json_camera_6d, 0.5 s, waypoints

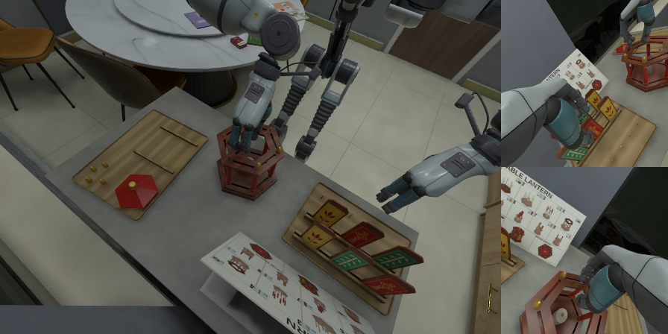R -4 -72 610, -10 54 83, -57 65 -50, 29, tips 21 33 154, 34 82 155, 9 82 154. L 342 68 528, -10 52 85, 86 -39 34, 40, tips 22 -28 153, 34 -88 155, 9 -88 154. Base. Camera 704, 9 -53 -85
{"right": {"position": [-0.004, -0.072, 0.610], "rotation": [0.812, 0.529, -0.246, -0.574, 0.651, -0.496], "gripper": 0.029, "thumb": [0.021, 0.033, 0.154], "index": [0.034, 0.082, 0.155], "middle": [0.009, 0.082, 0.154]}, "left": {"position": [0.342, 0.068, 0.528], "rotation": [-0.504, -0.761, 0.408, 0.858, -0.386, 0.339], "gripper": 0.040, "thumb": [0.022, -0.028, 0.153], "index": [0.034, -0.088, 0.155], "middle": [0.009, -0.088, 0.154]}, "base": [0.000, 0.000, 0.000]}

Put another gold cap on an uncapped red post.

{"right": {"position": [-0.202, -0.051, 0.614], "rotation": [0.808, 0.535, -0.246, -0.580, 0.653, -0.487], "gripper": 0.028, "thumb": [0.021, 0.033, 0.153], "index": [0.034, 0.082, 0.155], "middle": [0.009, 0.082, 0.154]}, "left": {"position": [0.343, 0.068, 0.527], "rotation": [-0.504, -0.761, 0.408, 0.858, -0.387, 0.339], "gripper": 0.040, "thumb": [0.022, -0.027, 0.153], "index": [0.034, -0.088, 0.154], "middle": [0.009, -0.088, 0.155]}, "base": [0.000, 0.000, 0.000]}
